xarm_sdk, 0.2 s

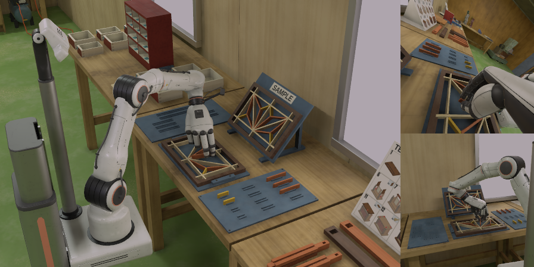R 520 179 44, 6 -13 -99, -30 -95 11, 0, tips 21 56 176, 34 77 178, 9 77 178, -14 60 80, -31 59 72. Base. Camera -160 -1535 1233, 30 80 -51, 93 -36 -2
arm.set_servo_cartesian([519.7, 179.0, 43.9, 173.7, -5.7, -17.0])
arm.set_gripper_position(0)
arm.move_thumb(21.4, 55.9, 176.1)
arm.move_index(33.8, 76.5, 177.8)
arm.move_middle(9.0, 77.2, 177.9)
arm.move_ring(-14.4, 60.2, 79.8)
arm.move_little(-31.2, 59.4, 72.4)
base.move(0.0, 0.0, 0.0)

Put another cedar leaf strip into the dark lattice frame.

arm.set_servo_cartesian([515.4, 179.7, 41.6, 173.8, -5.7, -17.0])
arm.move_thumb(24.4, 84.8, 164.3)
arm.move_index(30.2, 61.0, 171.2)
arm.move_middle(7.7, 61.7, 169.4)
arm.move_ring(-14.3, 59.9, 79.8)
arm.move_little(-30.6, 59.3, 72.2)
